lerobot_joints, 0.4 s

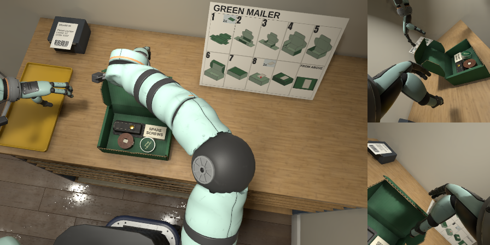R joints 133 37 -120 84 114 -57 88, 589 -33 275, 0 0 -100, 100 0 0, 81, tips 12 -10 103, 18 89 104, 3 89 105. L joints 73 82 -68 107 131 -40 -24, 511 209 192, 13 -23 -96, -49 83 -26, 57, tips 13 -4 104, 18 -74 105, 3 -74 105. Torso joints 259. Base. Camera 214 -200 950, 34 5 -94, 14 -99 0
{"right_j1.pos": 133.4, "right_j2.pos": 36.6, "right_j3.pos": -119.8, "right_j4.pos": 84.4, "right_j5.pos": 114.0, "right_j6.pos": -56.6, "right_j7.pos": 87.7, "right_grip.pos": 100, "right_thumb_x.pos": 12.4, "right_thumb_y.pos": -10.4, "right_thumb_z.pos": 103.1, "right_index_x.pos": 18.0, "right_index_y.pos": 88.8, "right_index_z.pos": 104.4, "right_middle_x.pos": 3.5, "right_middle_y.pos": 89.2, "right_middle_z.pos": 105.4, "left_j1.pos": 72.8, "left_j2.pos": 82.5, "left_j3.pos": -67.9, "left_j4.pos": 106.7, "left_j5.pos": 131.0, "left_j6.pos": -40.0, "left_j7.pos": -24.0, "left_grip.pos": 71, "left_thumb_x.pos": 12.7, "left_thumb_y.pos": -4.3, "left_thumb_z.pos": 104.3, "left_index_x.pos": 17.9, "left_index_y.pos": -74.0, "left_index_z.pos": 105.4, "left_middle_x.pos": 3.2, "left_middle_y.pos": -74.2, "left_middle_z.pos": 105.2, "t1.pos": 259.3, "forward.pos": 0.0, "left.pos": 0.0, "turn_left.pos": 0.0}

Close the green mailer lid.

{"right_j1.pos": 132.1, "right_j2.pos": 35.9, "right_j3.pos": -120.6, "right_j4.pos": 85.2, "right_j5.pos": 111.3, "right_j6.pos": -54.8, "right_j7.pos": 89.6, "right_grip.pos": 100, "right_thumb_x.pos": 12.4, "right_thumb_y.pos": -10.4, "right_thumb_z.pos": 103.6, "right_index_x.pos": 17.9, "right_index_y.pos": 88.9, "right_index_z.pos": 104.4, "right_middle_x.pos": 3.6, "right_middle_y.pos": 88.8, "right_middle_z.pos": 105.2, "left_j1.pos": 72.8, "left_j2.pos": 82.4, "left_j3.pos": -67.9, "left_j4.pos": 106.6, "left_j5.pos": 131.1, "left_j6.pos": -40.1, "left_j7.pos": -24.0, "left_grip.pos": 88, "left_thumb_x.pos": 12.7, "left_thumb_y.pos": 4.2, "left_thumb_z.pos": 104.3, "left_index_x.pos": 18.0, "left_index_y.pos": -83.0, "left_index_z.pos": 105.4, "left_middle_x.pos": 3.2, "left_middle_y.pos": -82.7, "left_middle_z.pos": 105.2, "t1.pos": 259.3, "forward.pos": 0.0, "left.pos": 0.0, "turn_left.pos": 0.0}
